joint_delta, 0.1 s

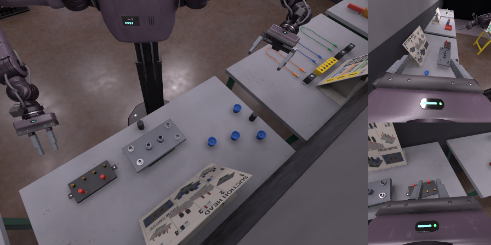R joints 77 90 -97 114 -16 -11 -97, 560 -350 272, 78 21 -59, 31 -95 7, 34. L joints 87 129 -83 111 -41 60 -123, 353 451 451, 63 -69 -35, -75 -67 -1, 110. Torso joints 890. Base. Camera 843 54 923, -47 12 -88, 13 99 6

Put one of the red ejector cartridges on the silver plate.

R459413481418556494502500 L500501500500500501500500 B500500500
